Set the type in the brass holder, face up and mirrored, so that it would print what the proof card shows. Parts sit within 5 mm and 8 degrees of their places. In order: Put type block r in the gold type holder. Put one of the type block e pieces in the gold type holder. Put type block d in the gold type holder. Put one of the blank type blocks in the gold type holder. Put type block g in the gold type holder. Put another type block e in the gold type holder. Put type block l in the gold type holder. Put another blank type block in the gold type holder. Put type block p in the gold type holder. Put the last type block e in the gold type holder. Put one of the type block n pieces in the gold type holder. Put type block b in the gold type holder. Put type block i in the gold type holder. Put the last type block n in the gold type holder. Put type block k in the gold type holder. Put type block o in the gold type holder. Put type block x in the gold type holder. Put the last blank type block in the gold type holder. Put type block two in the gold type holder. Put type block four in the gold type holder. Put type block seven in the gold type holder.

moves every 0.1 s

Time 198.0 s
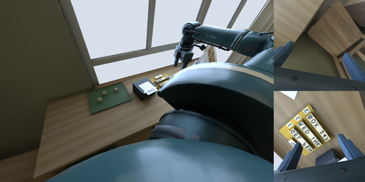C544 R563582386501600501510501400079e598527319 L373559281500600500436500423110e386516208 E450545

R510485505500508500500e500504501
R505494502500504500500e500503501
Re500500500
R500500500
hold
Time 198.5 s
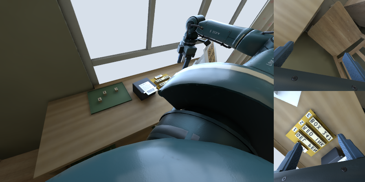C544 R566578387501600501502501400079e598528320 L373559281500600500436500423110e386516208 E450545

hold
R500501500
hold
hold
hold
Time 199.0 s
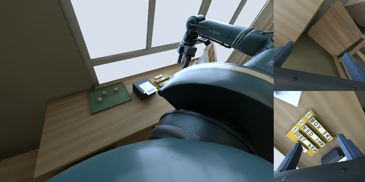C544 R566578387501600501502501400079e598528320 L373559281500600500436500423110e386516208 E450545

hold
hold
hold
hold
hold
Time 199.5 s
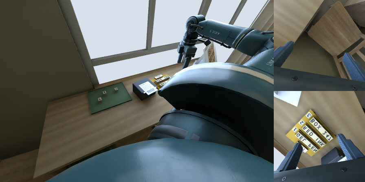C544 R566578387501600501502501400079e598528320 L373559281500600500436500423110e386516208 E450545

done
